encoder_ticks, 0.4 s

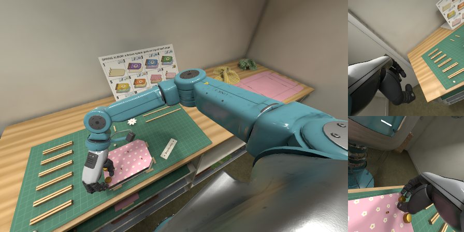R joints 87 13 -96 89 110 -58 -58, 384 57 58, 0 0 -100, -56 83 0, 22, tips 15 28 124, 24 66 126, 6 65 126. L joints 59 109 -18 123 104 -77 27, 362 417 355, 0 0 -100, -100 0 0, 13, tips 17 -27 107, 17 -67 108, 6 -44 74. Torso joints 284. Base. Head -37 47. Camera 141 -48 519, 54 -41 -73, -60 -80 0
3038,2200,955,3059,3303,1386,1385,22,15,28,124,24,66,126,6,65,126,2722,3290,1838,3452,3230,1172,2350,13,17,-27,107,17,-67,108,6,-44,74,284,0,0,2048,1628,2583

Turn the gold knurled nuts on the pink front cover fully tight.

3035,2201,955,3056,3302,1386,1382,10,15,34,124,24,60,125,6,56,125,2721,3289,1840,3452,3229,1172,2350,13,17,-27,107,18,-67,108,6,-44,74,284,0,0,2048,1628,2583
